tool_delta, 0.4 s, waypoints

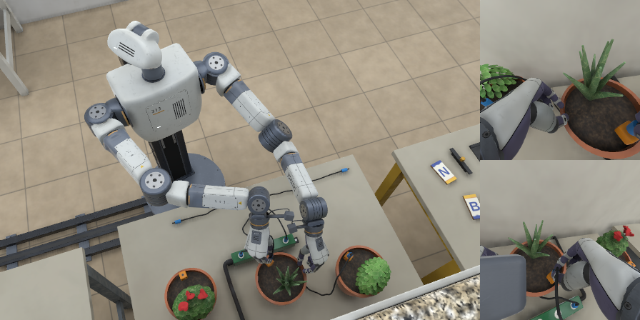R 82 1317 366, 32 94 -13, -36 0 -93, 0, tips 16 37 124, 18 54 125, 7 44 68, -10 41 60, -22 40 54. L 199 1375 350, -36 90 -24, -55 1 84, 5, tips 15 -33 124, 15 -61 125, 6 -44 74, -10 -40 66, -21 -39 60. Base. Camera 1540, -1 87 49, 100 1 0

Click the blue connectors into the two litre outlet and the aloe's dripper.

R498503509500500500500t501522491i502479490m500501497r500502497l500501497 L494501509499499500509t492509502i500499501m500500500r500500500l501500500 B500500500
